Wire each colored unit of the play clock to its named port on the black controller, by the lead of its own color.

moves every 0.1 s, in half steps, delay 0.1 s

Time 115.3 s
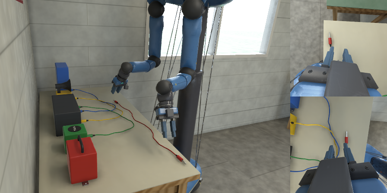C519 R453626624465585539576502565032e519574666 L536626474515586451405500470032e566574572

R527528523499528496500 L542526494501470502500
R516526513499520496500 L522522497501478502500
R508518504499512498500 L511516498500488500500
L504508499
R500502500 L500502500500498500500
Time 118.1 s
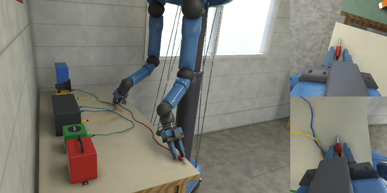C519 R453648635464576555584500555032e517574663 L547648467532576443413500451032e562574567

hold
hold
hold
hold
hold
hold
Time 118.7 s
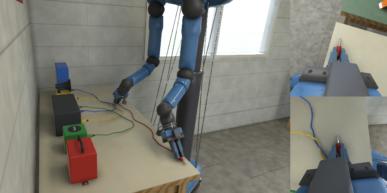C519 R453648635464576555584500555014e517574663 L547648467532576443413500451014e562574567

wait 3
R499478498501492502500 L489480495501506497500
R496454498499486503500 L478460488501514497500
R494430494498480504500 L464440483501524497500
R490414492498474504500 L455426482501532494500
R484402484498470504500 L448420480501536494500
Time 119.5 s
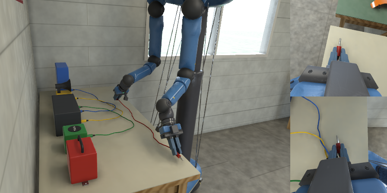C519 R452638634458576550578502563014e521574668 L543640465527575440408502461014e563574568

R481398474498470504500 L445422479501536494500
R474400462496470505500 L442424478499536496500
R470404448496470505500 L441426480499534496500
R467414433498470504500 L439430481499534496500
R467426421498470504500 L435432481501536494500
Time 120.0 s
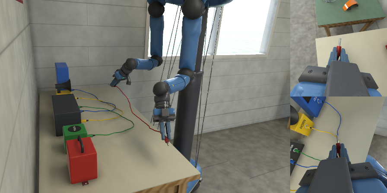C519 R446611625443575533556507582014e523574673 L527618459510575434400507494014e562574567

R467440411495470503500 L430434482501536494500
R468452401495470503500 L427438484498536494500
R468470394495470503500 L421448486497536495500
R468486391494470502500 L415458487498534497500
R473504391494470502500 L410476488499534496500
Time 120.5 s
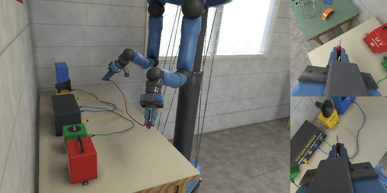C519 R438596599434574512530511595014e514574659 L507601454491574434405513528014e557574558

R474522392494470502500 L408498492498536494500
R476540396493470500500 L415528494497536495500
R481554402493470500500 L427554498498536497500
R486568413493468500500 L443572502498536497500
R491582425492468498500 L458582502496536498500
